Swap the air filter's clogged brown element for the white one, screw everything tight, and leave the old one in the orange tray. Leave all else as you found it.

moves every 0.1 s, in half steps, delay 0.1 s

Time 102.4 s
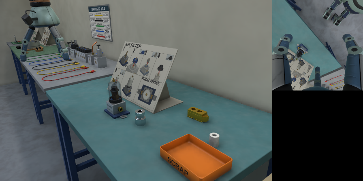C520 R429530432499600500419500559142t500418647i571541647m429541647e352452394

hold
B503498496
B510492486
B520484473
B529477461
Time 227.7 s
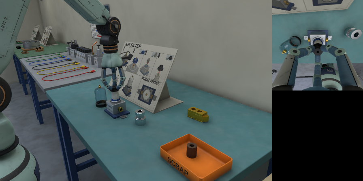C520 R474576474500600500501500400020t500483646i516509646m484509646e427463421

R499500498500534500500
R499500498498534501500
R499500498498536501500
R500500500500536500500
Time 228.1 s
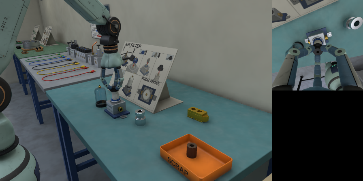C520 R474576474500600500477500403019t500483647i516509646m484509646e427463421

R499500498500536500500
R499500498500532500500
R498500501500520500500
hold
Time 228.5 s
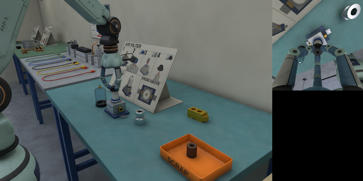C520 R475576474500600500451500413019t500483647i515509646m484509646e427463421

hold
R499500498500496500500t500511495i485494493m514491493
R499500498500492500500t500504498i495498498m505497498
R500500500500482500500t500499500i501501500m499501500
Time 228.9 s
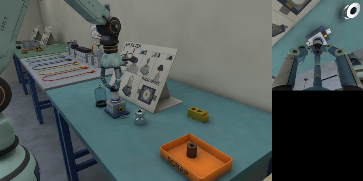C520 R475576474500600500451500413020t500483647i515509646m483509646e427463421

R500500500500468500500t500497500i503502500m497502500
R500500500500438500500t500495500i504502500m496503500
R500500500500410500500t500493500i506502500m495504500
R500500500500396500500t500495500i504502500m497502500
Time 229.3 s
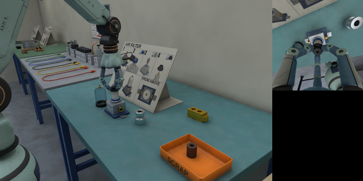C520 R474576474499600500485500401028t500478647i519511646m480511646e427463421

R500500500500392500500m499501500
R500500500500394500500
R500500500500394500500
R500500500500394500500
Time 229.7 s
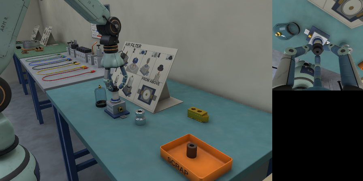C520 R474576474499600500554500416034t500475647i522513646m478512646e427463421

R500500500502392499500
R500500500502392499500
R500500500500394500500
R500500500500394500500
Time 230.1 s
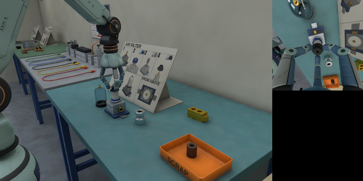C520 R474576474499600500600501491034t500475647i522513646m478512646e427463421

R500500500500394500500
R500500500499392498500
R500500500500394500500
R500500500500392500500
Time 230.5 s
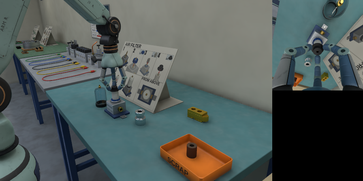C520 R474576474500600500581500559034t500475647i522513646m478512646e427463421

R500500500500394500500
R500500500500394500500
R500500500500394500500
R500500500500392500500
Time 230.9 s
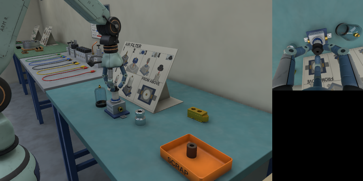C520 R474576474499600500502500600034t500475647i522513646m478512646e427463421

R500500500502392499500
R500500500502394499500
R500500500499394498500
R500500500499392498500
